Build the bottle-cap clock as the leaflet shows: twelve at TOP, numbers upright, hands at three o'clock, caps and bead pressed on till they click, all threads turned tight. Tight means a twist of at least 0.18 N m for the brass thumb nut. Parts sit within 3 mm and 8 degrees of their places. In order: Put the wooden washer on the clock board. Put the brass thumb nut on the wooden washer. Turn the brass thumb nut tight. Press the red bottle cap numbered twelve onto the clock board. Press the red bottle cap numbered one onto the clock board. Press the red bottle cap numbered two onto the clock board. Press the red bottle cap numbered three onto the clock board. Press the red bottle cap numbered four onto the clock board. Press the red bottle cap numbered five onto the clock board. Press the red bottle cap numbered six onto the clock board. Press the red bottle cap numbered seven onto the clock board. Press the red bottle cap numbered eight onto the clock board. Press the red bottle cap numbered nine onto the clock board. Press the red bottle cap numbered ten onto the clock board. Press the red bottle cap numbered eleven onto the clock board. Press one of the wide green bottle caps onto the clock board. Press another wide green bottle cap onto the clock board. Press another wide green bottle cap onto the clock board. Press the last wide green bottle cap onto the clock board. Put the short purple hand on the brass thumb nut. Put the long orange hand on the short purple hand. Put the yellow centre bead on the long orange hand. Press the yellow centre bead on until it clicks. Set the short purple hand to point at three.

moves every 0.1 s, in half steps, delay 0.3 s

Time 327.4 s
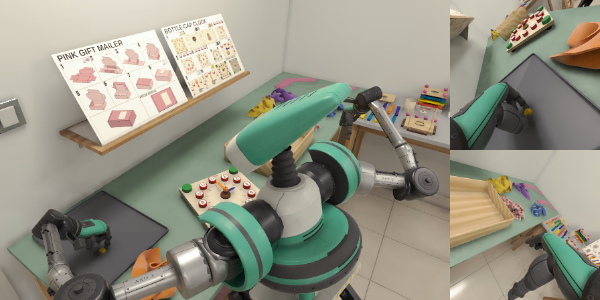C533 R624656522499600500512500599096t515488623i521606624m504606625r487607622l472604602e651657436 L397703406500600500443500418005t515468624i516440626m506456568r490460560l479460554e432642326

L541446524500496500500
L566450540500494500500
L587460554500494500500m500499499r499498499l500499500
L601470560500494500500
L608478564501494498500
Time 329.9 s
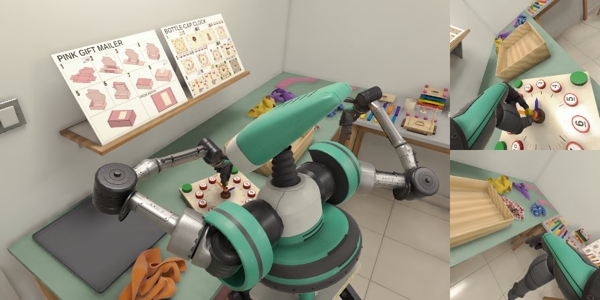C533 R624656522499600500512500599096t515488623i521606624m504606625r487607622l472604602e651657436 L497680470500600499465499406005t515468624i516440626m507455563r490457556l478458551e433620385

hold
hold
L498500501
L497502503
L497504503
L498508501
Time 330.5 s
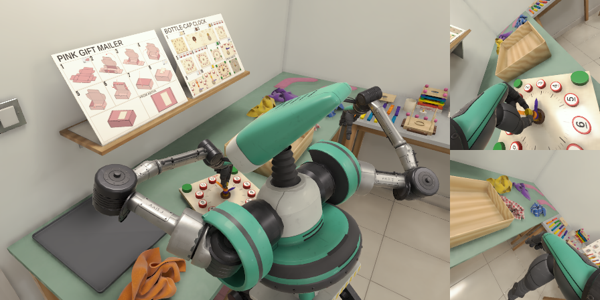C533 R624656522499600500512500599096t515488623i521606624m504606625r487607622l472604602e651657436 L496681470500600500465500406005t515468624i516440626m507455563r490457556l478458551e433620385

L498510499
L500510500
L501512498
L500512500
L500510500
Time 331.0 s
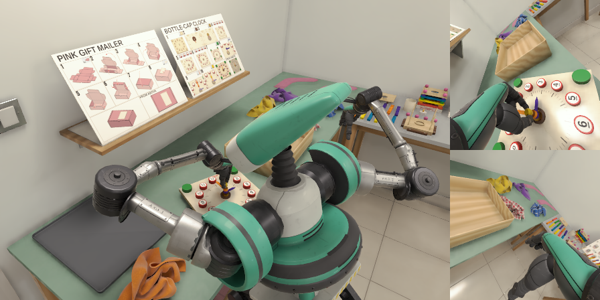C533 R624656522499600500512500599096t515488623i521606624m504606625r487607622l472604602e651657436 L496683471500600500465500406005t515468624i516440626m507455563r490457556l478458551e432621385

L500498500
hold
hold
hold
hold
